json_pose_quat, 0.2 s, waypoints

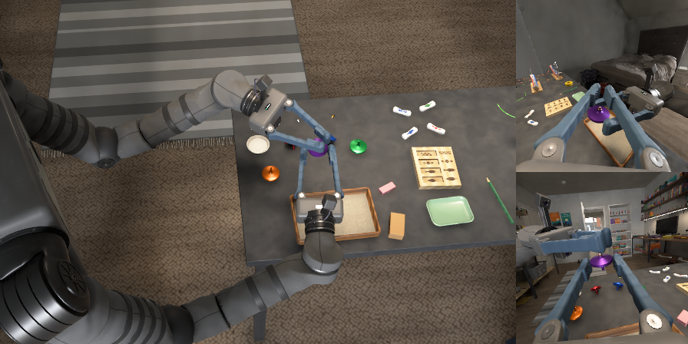R 653 -65 172, 48 86 16, 87 -50 5, 43. L 654 -71 220, 48 -88 -5, -87 -46 -20, 8. Camera 154 -674 1235, 28 49 -83, 88 -48 1
{"right": {"position": [0.653, -0.065, 0.172], "rotation": [0.367, -0.551, -0.342, -0.667], "gripper": 0.043}, "left": {"position": [0.654, -0.071, 0.220], "rotation": [0.290, 0.583, -0.433, 0.623], "gripper": 0.008}}

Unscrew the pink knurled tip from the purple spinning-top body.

{"right": {"position": [0.653, -0.065, 0.174], "rotation": [0.366, -0.552, -0.343, -0.666], "gripper": 0.034}, "left": {"position": [0.656, -0.068, 0.204], "gripper": 0.009}}
